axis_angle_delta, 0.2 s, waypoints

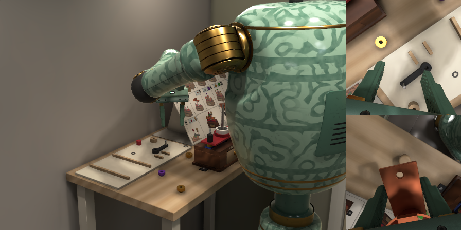R 443 -253 149, 1 -1 -100, -90 43 -2, 49. L 487 103 121, -19 8 -98, 41 91 -1, 54. Base. Camera -888 939 697, 81 -49 -32, -52 -85 0

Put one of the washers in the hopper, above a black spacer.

right position: -1.0 3.3 2.6; rotation: 0.00 0.00 1.00 9.0; gripper: 3.9
left position: 2.6 3.5 -1.6; rotation: -0.16 -0.37 -0.92 8.7
base: 0.0 0.0 0.0
